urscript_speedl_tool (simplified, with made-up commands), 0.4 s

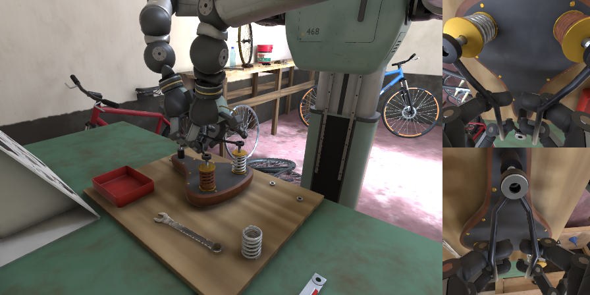R -65 258 622, 37 91 -20, 60 -7 80, 6, tips 0 -13 129, 23 101 131, 0 11 130, -23 103 129. L -33 258 589, -4 97 22, -77 11 -63, 7, tips 0 13 129, 23 -102 129, 0 -11 131, -23 -102 129. Base. Camera 368, 0 40 92, 100 0 0

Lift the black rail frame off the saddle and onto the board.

right: speedl(in_tool([-0.028, 0.006, -0.063, 0.00, 0.00, 0.00]), a=5)
right: rq_move(243)
right: set_thumb([0.000, -0.001, -0.002])
right: set_index([0.000, 0.000, 0.000])
right: set_middle([0.000, 0.000, 0.000])
right: set_ring([0.000, 0.000, 0.000])
left: speedl(in_tool([-0.013, -0.009, -0.065, 0.00, 0.00, 0.00]), a=5)
left: rq_move(243)
left: set_thumb([0.000, 0.000, 0.000])
left: set_index([0.000, 0.000, 0.000])
left: set_middle([0.000, 0.000, 0.000])
left: set_ring([0.000, 0.000, 0.000])
set_base([0.000, 0.000, 0.000])
